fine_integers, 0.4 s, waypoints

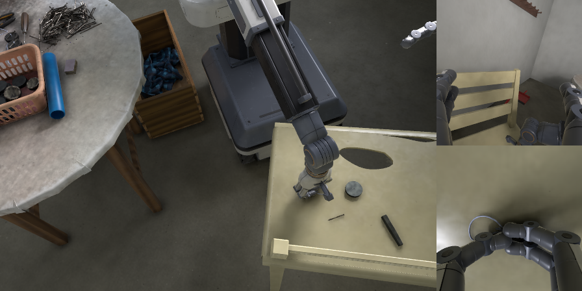R 607 -108 429, 1 0 -100, 10 -99 0, 0, tips 0 -6 129, 12 1 130, -12 2 130. L 627 90 930, 56 -83 -4, -82 -56 14, 126, tips 0 75 145, 12 -74 147, -12 -74 147. Camera 952 -384 1487, -49 5 -87, 31 95 -12
60720,-10822,42859,-31366,-1604,-230,0,0,-589,12887,1151,149,13019,-1152,153,12983,62653,8997,93014,16921,-7538,15135,12610,0,7515,14544,1152,-7410,14652,-1152,-7410,14652

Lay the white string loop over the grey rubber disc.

60747,-10812,43509,-31370,-1607,-213,0,0,-337,12725,1151,-151,12919,-1152,-25,12918,62695,8990,92988,16925,-7539,15131,12610,0,7516,14543,1151,-7410,14652,-1152,-7410,14652
